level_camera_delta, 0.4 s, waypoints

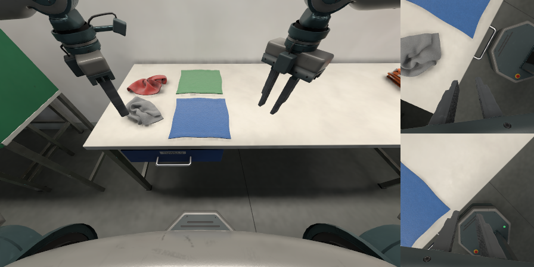R 216 279 328, 0 100 0, 59 0 -81, 35. L -245 280 318, 0 100 0, 59 0 -81, 35. Base. Head 0 52. Camera 1291, 0 79 61, 100 0 0

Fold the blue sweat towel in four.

R455562628496532499500 L558562633496531498500
